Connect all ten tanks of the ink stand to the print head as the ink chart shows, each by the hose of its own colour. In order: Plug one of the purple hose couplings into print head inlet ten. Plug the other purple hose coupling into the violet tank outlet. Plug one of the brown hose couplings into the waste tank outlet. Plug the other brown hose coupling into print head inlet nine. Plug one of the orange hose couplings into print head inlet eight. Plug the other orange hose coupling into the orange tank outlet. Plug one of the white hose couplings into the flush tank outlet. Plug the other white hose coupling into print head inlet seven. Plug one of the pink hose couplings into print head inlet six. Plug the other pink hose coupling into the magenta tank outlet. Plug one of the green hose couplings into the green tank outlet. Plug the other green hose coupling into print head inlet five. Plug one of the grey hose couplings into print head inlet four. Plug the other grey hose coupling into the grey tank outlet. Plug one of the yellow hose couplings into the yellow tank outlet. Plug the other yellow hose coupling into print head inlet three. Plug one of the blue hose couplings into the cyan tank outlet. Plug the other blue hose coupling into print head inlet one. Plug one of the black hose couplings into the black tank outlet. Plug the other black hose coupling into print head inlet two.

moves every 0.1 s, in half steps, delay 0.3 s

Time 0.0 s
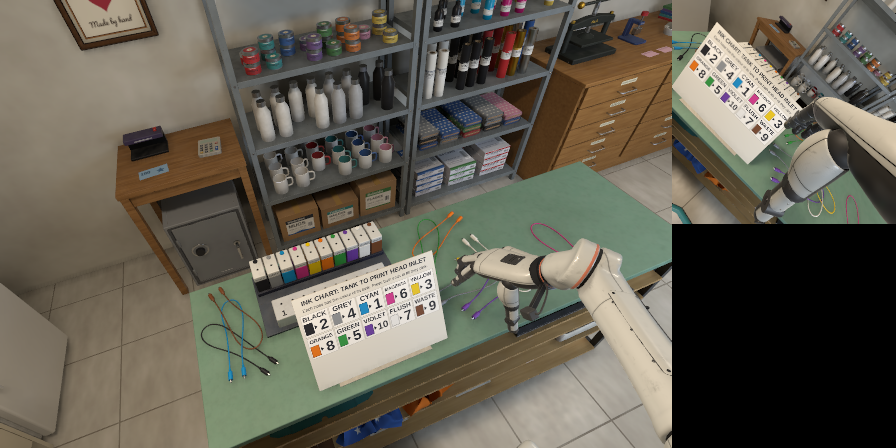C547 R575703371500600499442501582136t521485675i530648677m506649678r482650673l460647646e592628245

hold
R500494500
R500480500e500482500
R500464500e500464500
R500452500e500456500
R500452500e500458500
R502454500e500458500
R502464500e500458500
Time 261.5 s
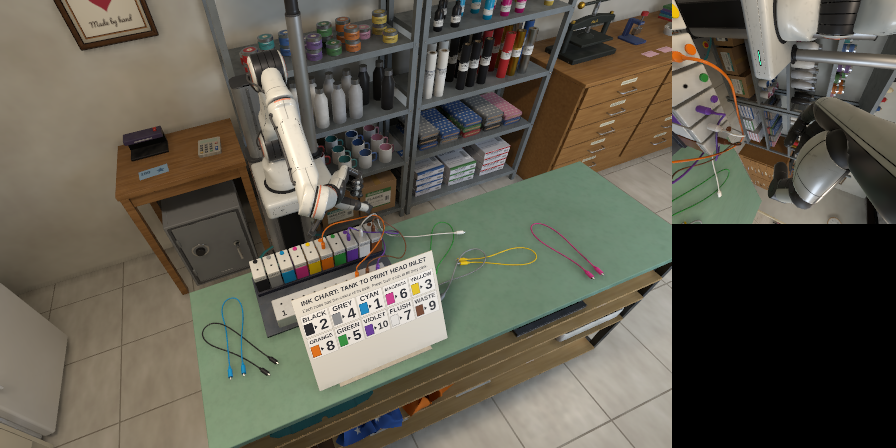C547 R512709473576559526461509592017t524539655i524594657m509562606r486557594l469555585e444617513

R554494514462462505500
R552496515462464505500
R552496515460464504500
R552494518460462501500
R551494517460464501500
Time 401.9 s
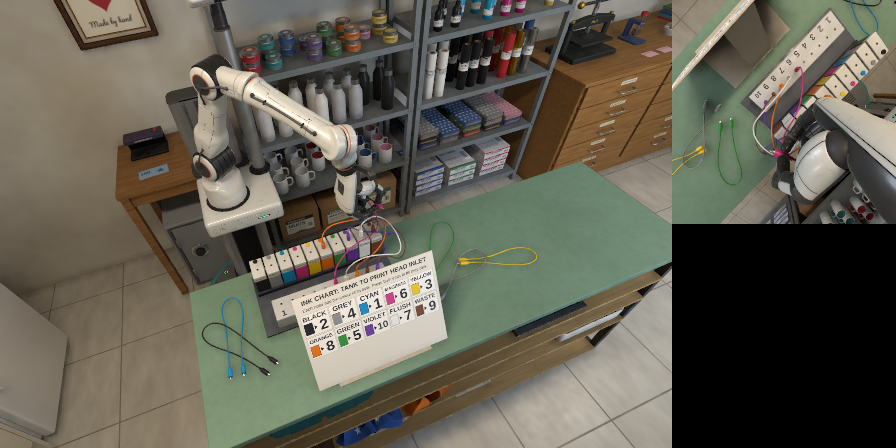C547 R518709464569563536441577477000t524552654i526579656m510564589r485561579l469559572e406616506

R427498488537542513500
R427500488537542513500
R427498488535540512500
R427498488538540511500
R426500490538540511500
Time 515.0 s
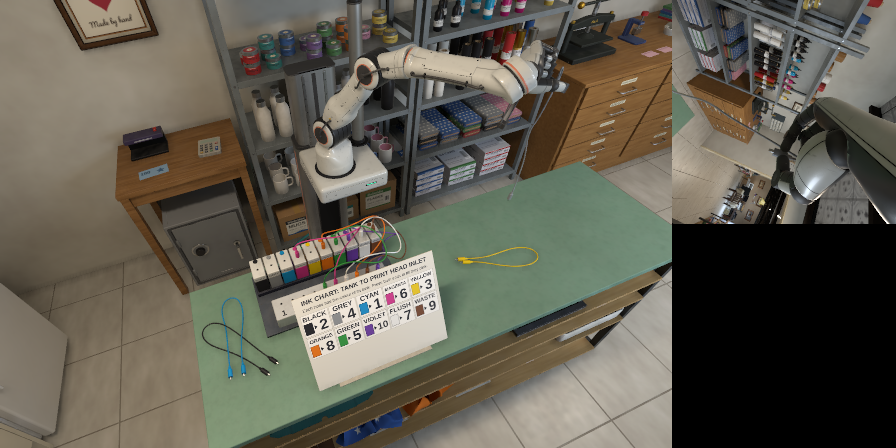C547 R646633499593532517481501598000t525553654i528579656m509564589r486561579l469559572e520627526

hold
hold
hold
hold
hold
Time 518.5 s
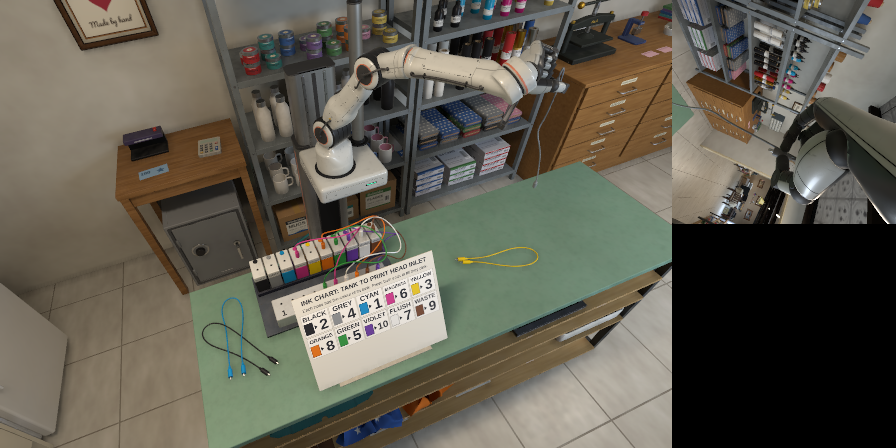C547 R646634499593531517482501598000t526552654i528579656m509564589r486561579l469559572e520627526

hold
hold
hold
hold
hold
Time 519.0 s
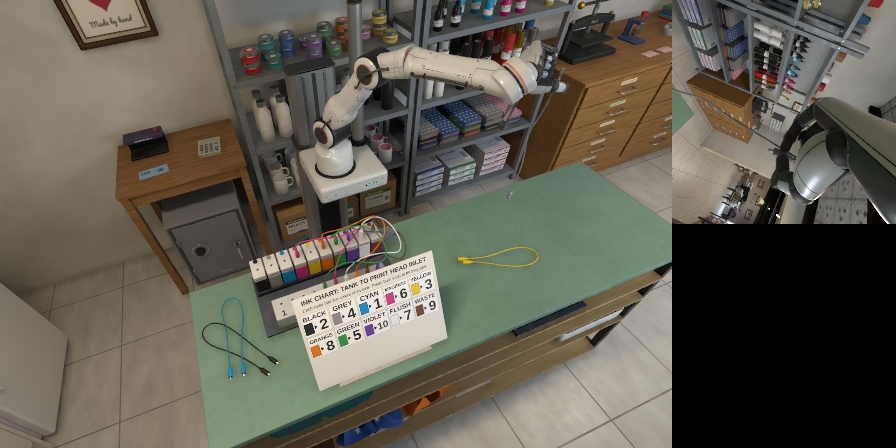C547 R646634499593531517482501598000t526552654i528579656m509564589r486561579l469559572e520627526

hold
hold
hold
hold
hold
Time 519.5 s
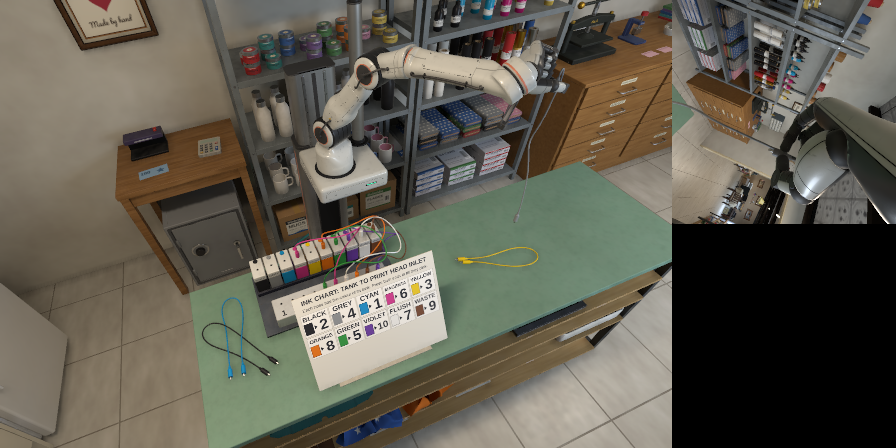C547 R646634499593531517482501598000t526552654i528579656m509564589r486561579l469559572e520627526

hold
hold
hold
hold
hold
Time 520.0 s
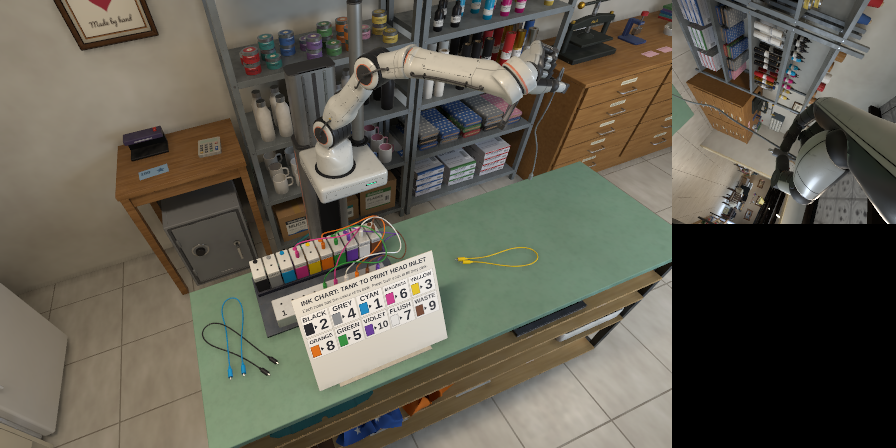C547 R646634499593531517482501598000t526552654i528579656m509564589r486561579l469559572e520627526

hold
hold
hold
hold
hold
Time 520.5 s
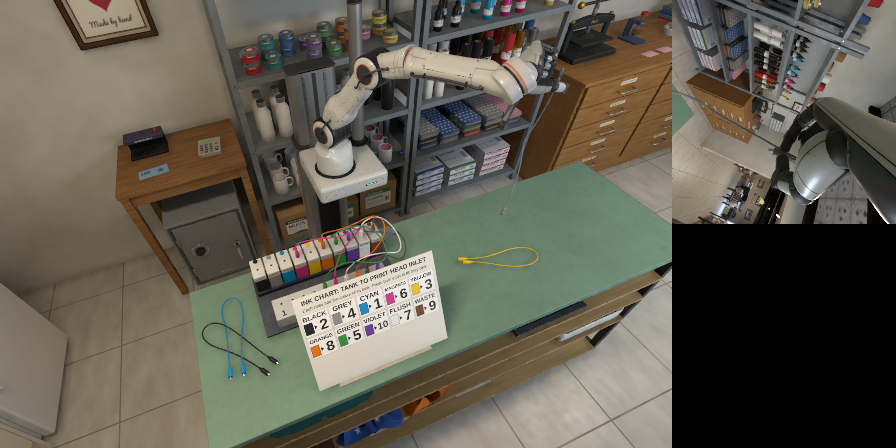C547 R646634499593531517482501598000t526552654i528579656m509564589r486561579l469559572e520627526

hold
hold
hold
hold
hold
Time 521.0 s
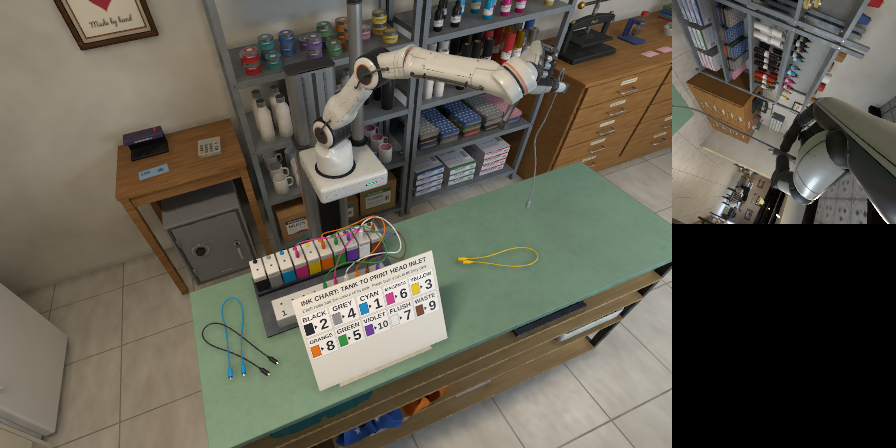C547 R646634499593531517482501598000t526552654i528579656m509564589r486561579l469559572e520627526

hold
hold
hold
hold
hold
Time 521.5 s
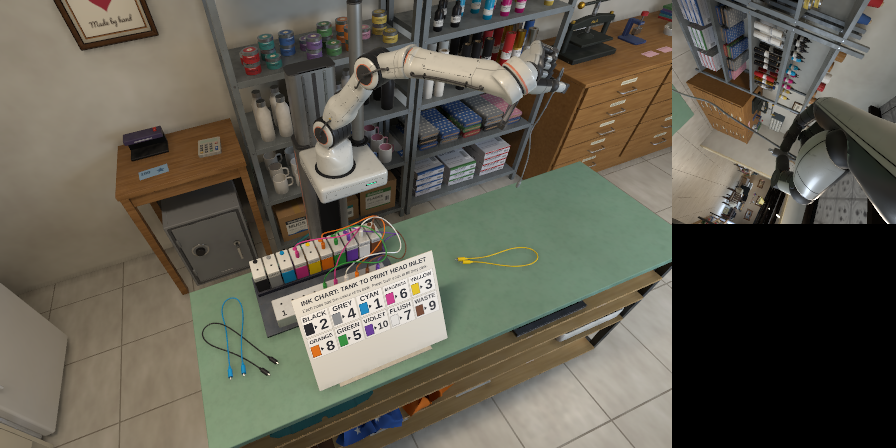C547 R646634499593531517482501598000t526552654i528579656m509564589r486561579l469559572e520627526

hold
hold
hold
hold
hold
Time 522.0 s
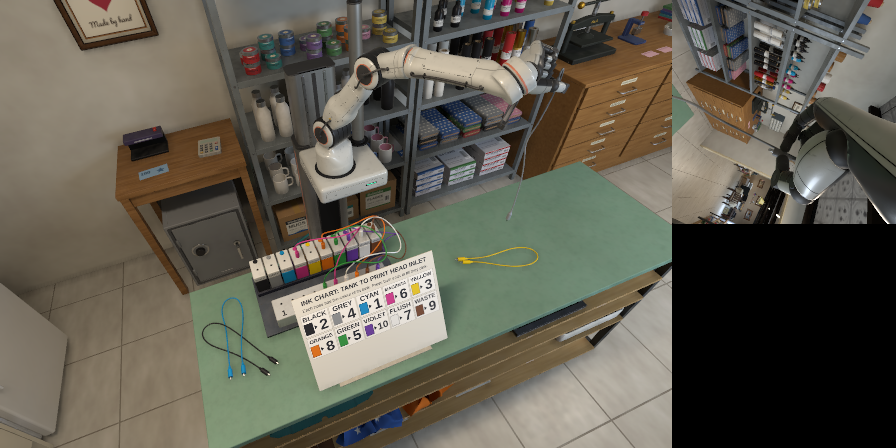C547 R646634499593531517482501598000t526552654i528579656m509564589r486561579l469559572e520627526

hold
hold
hold
hold
hold
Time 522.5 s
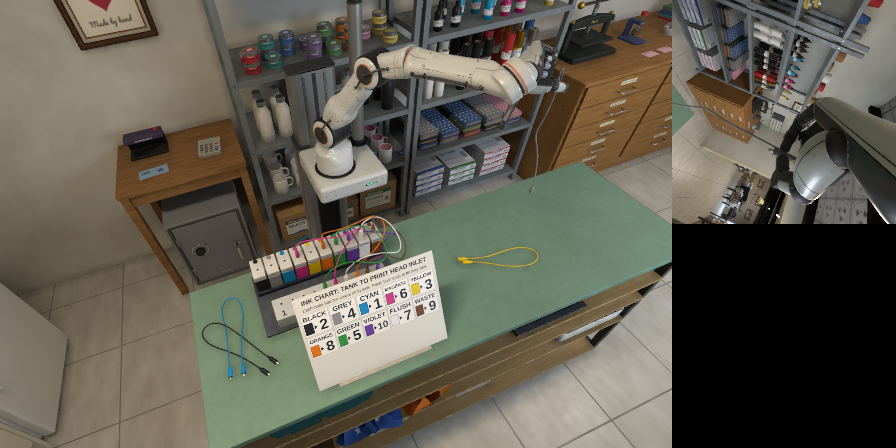C547 R646634499593531517482501598000t526552654i528579656m509564589r486561579l469559572e520627526

hold
hold
hold
hold
hold
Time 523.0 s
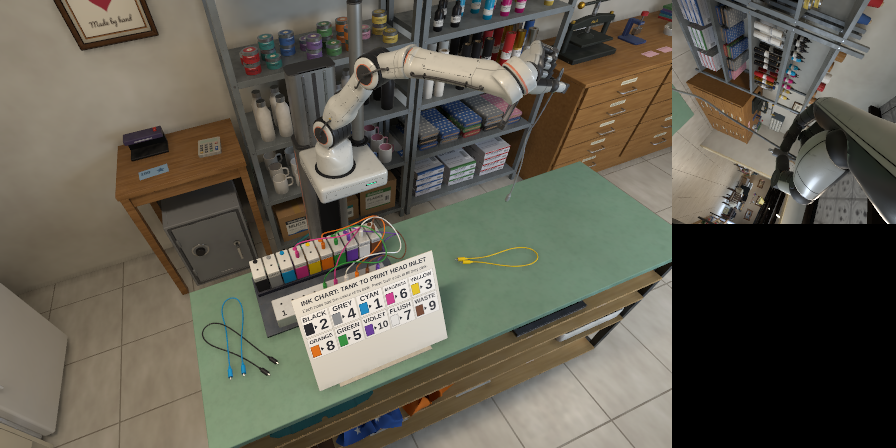C547 R646634499593531517482501598000t526552654i528579656m509564589r486561579l469559572e520627526

hold
hold
R504498498
R516498493
R529498487
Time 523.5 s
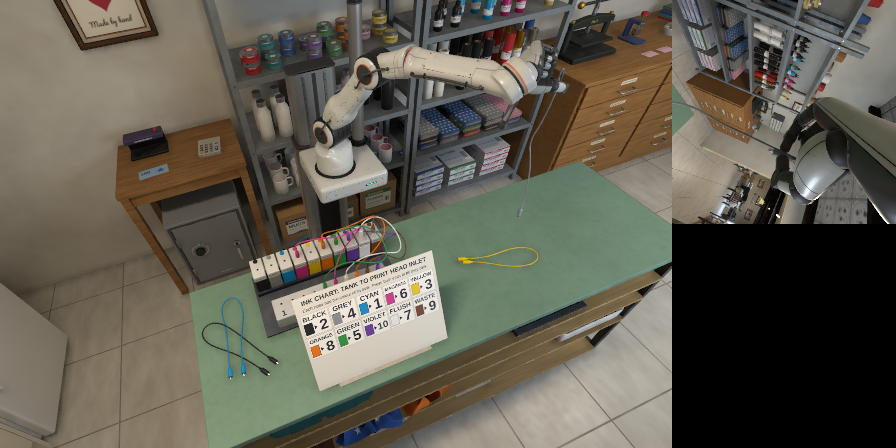C547 R646634499593531517482501598000t526552654i528579656m509564589r486561579l469559572e520627526

R534498483
R536498480
R535496482
R530496486
R520496491
